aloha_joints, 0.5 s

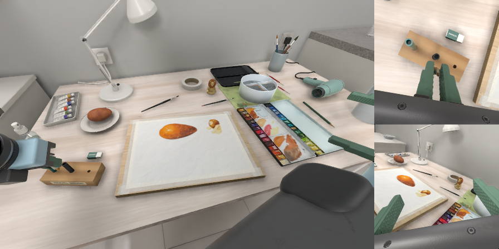R joints 6 17 90 138 -61 77 -60, 260 -463 216, 94 34 -7, 33 -84 43, 110. L joints 125 43 -84 115 -108 81 55, 555 149 112, 40 -13 -91, -31 -95 0, 11. Torso joints 275. Base. Head -30 45. Camera 224 -41 437, 61 -35 -71, -50 -87 0
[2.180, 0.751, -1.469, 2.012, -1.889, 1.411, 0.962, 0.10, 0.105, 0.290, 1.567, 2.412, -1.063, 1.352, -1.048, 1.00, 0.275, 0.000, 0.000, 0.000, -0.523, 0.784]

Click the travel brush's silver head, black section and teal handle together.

[2.173, 0.732, -1.470, 1.972, -1.895, 1.403, 0.942, 0.00, 0.105, 0.290, 1.567, 2.412, -1.064, 1.351, -1.048, 1.00, 0.275, 0.000, 0.000, 0.000, -0.523, 0.784]
